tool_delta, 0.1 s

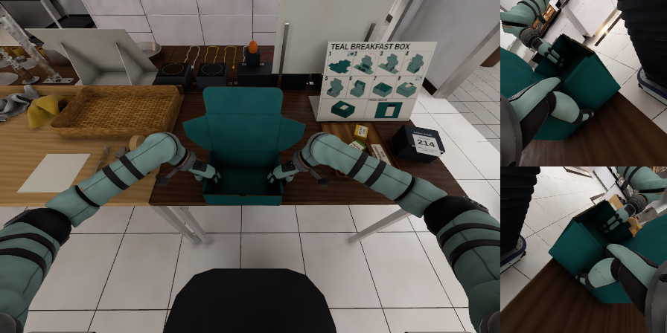R 101 547 306, 2 100 0, -100 2 2, 4, tips 13 38 102, 16 54 104, 4 56 103. L -137 550 310, 0 100 0, -100 0 2, 5, tips 13 -32 104, 17 -49 105, 3 -49 105. Base. Head 0 47. Camera 1350, 0 82 57, 100 0 0

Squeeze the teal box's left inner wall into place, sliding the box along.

R486495502498499498496t503527484i500487496m500498499 L489495503500500498495t501488496i500510497m501505498 B500500500
